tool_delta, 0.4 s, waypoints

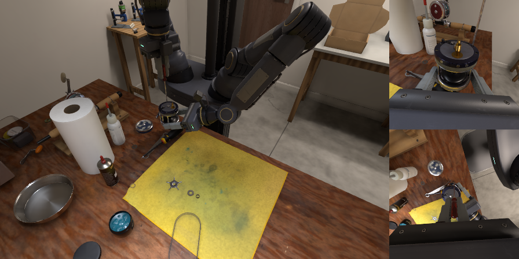R -104 352 639, 1 100 0, 77 0 63, 11. L -89 522 606, -91 34 25, 27 1 96, 69. Base. Camera 594, 0 69 73, 100 0 0

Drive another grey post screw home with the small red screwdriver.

R499503502500500612489 L501500499500501500490 B500500500
